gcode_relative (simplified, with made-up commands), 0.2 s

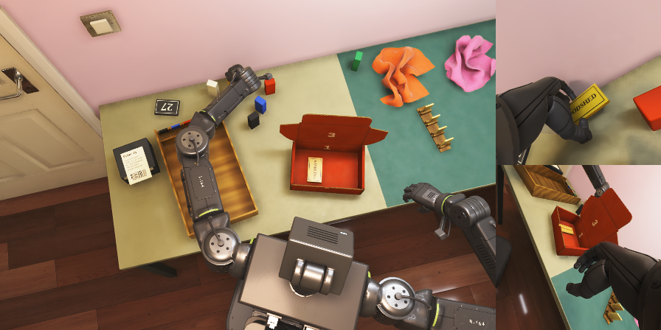R 371 -260 172, 0 0 -100, 50 87 0, 29, tips 12 19 104, 17 60 105, 4 60 105, -10 60 102, -23 62 92. L 679 365 48, 0 0 -100, -73 -68 0, 24, tips 13 -15 91, 13 -65 91, 5 -37 54, -8 -35 48, -18 -35 43. Base. Camera -28 59 1448, 28 13 -95, 29 -96 -5

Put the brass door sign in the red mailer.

T2 G91 G1 X0.1 Y0.3 Z0.6 A0.0 B0.0 C0.0 S9.1
T2 M100 (middle) 0.0 -1.0 -0.8
T2 M100 (ring) 0.1 -0.8 -0.9
